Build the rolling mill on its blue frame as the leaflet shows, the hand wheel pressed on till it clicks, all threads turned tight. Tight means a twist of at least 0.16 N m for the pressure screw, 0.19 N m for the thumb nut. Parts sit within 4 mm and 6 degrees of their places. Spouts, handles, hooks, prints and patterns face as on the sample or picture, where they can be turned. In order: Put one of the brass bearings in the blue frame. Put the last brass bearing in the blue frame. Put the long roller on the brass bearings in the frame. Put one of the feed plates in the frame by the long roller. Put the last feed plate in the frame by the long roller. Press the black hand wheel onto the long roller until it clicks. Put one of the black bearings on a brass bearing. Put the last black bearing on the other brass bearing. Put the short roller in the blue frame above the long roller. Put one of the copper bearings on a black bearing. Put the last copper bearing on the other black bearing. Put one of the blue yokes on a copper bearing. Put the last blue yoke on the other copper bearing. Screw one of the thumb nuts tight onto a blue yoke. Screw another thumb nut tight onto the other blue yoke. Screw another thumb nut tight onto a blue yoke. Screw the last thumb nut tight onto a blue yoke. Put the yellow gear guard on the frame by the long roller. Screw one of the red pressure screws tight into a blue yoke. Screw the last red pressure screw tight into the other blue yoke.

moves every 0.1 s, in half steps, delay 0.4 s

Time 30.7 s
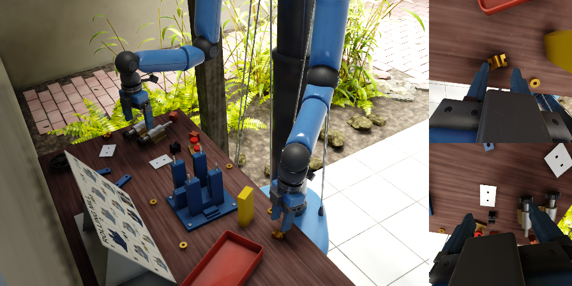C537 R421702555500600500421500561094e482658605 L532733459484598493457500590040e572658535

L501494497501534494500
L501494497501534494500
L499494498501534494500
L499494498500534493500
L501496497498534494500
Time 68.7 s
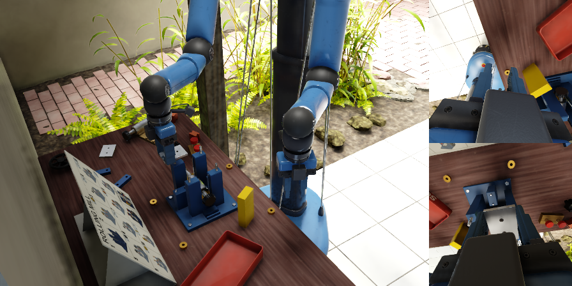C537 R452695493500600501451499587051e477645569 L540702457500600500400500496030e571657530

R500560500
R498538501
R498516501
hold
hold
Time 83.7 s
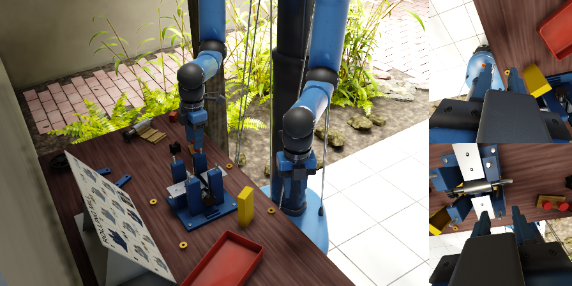C537 R468697515495600496450501587039e488656594 L540702457500600500400500496030e571657530

R398506535495500511500
R399504532495500511500
R397504530495498511500
R397504530495498511500
R399504532494498509500
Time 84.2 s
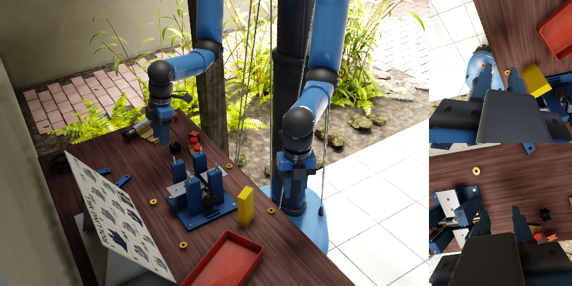C537 R441699524486599491449500586039e485657599 L540702457500600500400500496030e571657530

R399504532492500510500
R399504532493500512500
R399504532495498511500
R399504532495498511500
R399504532495500511500
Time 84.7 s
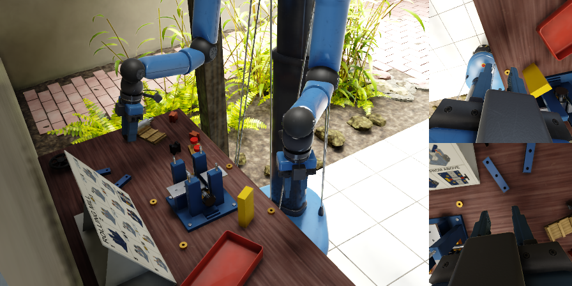C537 R413700534478597486448500585039e479656599 L540702457500600500400500496030e571657530

R399504532495500511500
R399504532494498509500
R399504532494498509500
R399502532495500511500
R400502531495500511500
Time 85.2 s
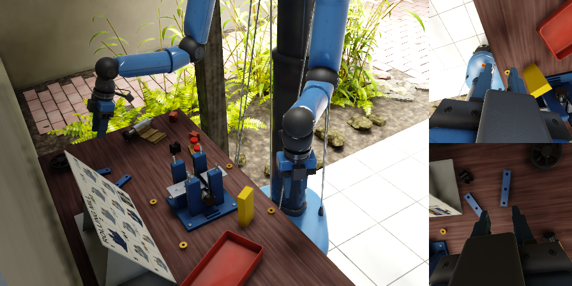C537 R385702543469593481447500585039e469654598 L540702457500600500400500496030e571657530

R410502527494500509500
R422502523496500508500
R445502518496500505500
R466500511498500504500
R486498504
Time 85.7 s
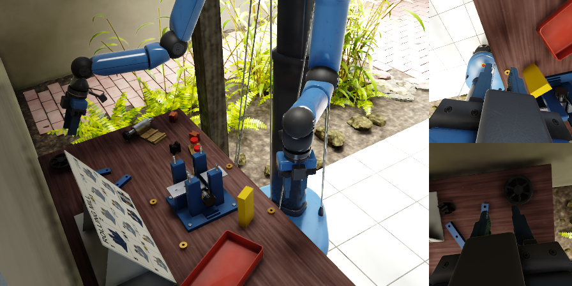C537 R357703552462589476446500584039e453648597 L540702457500600500400500496030e571657530

R496498501
hold
hold
hold
R502508499e501510502 L500508500e500508500
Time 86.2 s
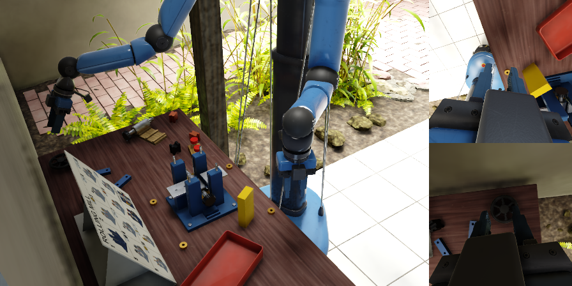C537 R343704557458587473446500584039e443642597 L540702457500600500400500496030e571657530

R502522499e501524502 L500522500e500524500
R500536500e501538502 L501536502e500536500
R500546500e498542501 L500548500e501542502
R500552500e498540501 L500554500e501542502
R500546500e498540501 L500546500e500540500
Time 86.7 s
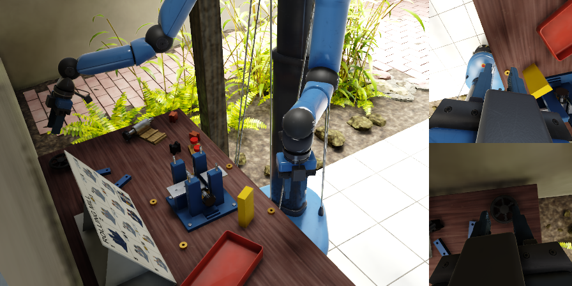C537 R343705556458587473446500584039e443643597 L540704457500600500400500496030e571657530

R500540500e498540501 L500538500e500540500
R501538502e500540500 L500538500e500540500
R501536502e501540502 L501536502e500540500
R500536500e500540500 L500536500e500540500
R500534500e501542502 L500534500e499540498
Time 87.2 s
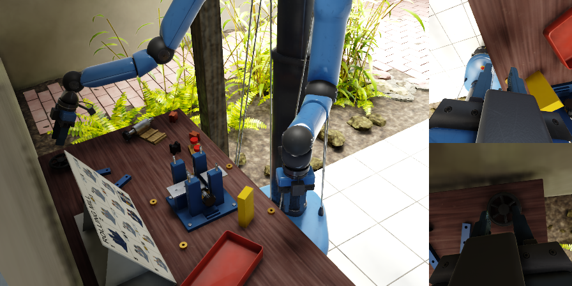C537 R343718556458587473446500584039e443653597 L540717457500600500400500496030e571668531

R500520500e501536502 L500520500e499534498
hold
hold
hold
hold
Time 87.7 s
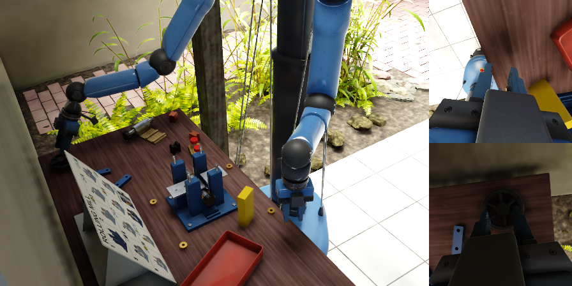C537 R343728557458587473446500584039e443665597 L540727457500600500400500496030e571679531

hold
R504496502
R506494506
R503500505497500499500
R497506499
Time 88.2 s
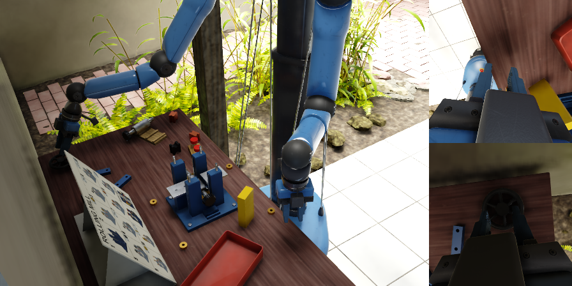C537 R343728557458587473446500584039e443667597 L540727457500600500400500496030e571681530

hold
R499502498
hold
hold
R496508498
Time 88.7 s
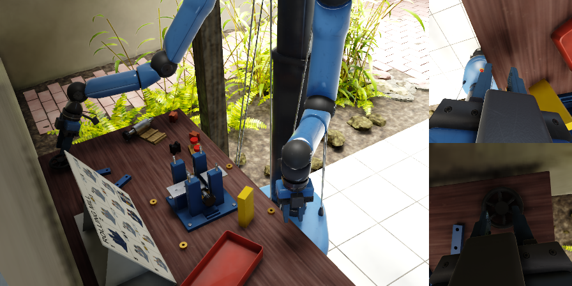C537 R343728557458586472446501584039e444667598 L540727457500600500400500496030e571681530

R491518497501500502500
R484528491
R481534489
R483530489502500499500
R488520493
